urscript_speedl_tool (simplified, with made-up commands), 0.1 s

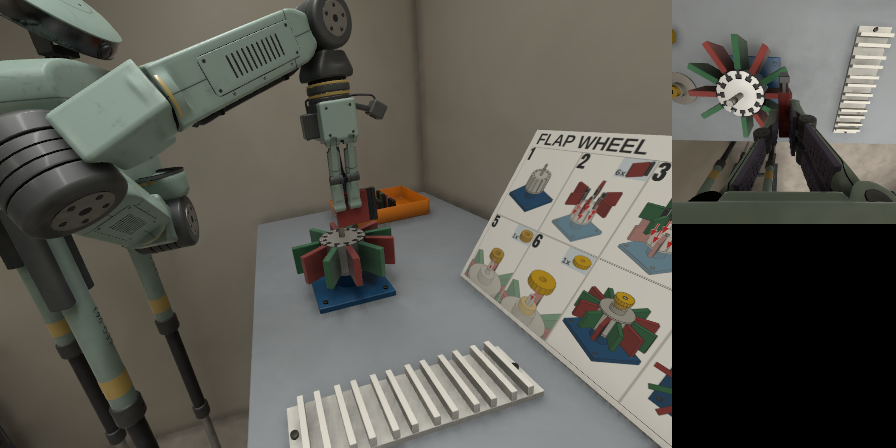R -5 136 500, 1 100 -1, 25 -2 -97, 11. Base. Camera 349, -5 34 94, 99 14 0

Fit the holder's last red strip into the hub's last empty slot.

speedl(in_tool([-0.177, -0.229, -0.031, 0.06, 0.01, 1.33]), a=5)
rq_move(255)
set_base([0.000, 0.000, 0.00])
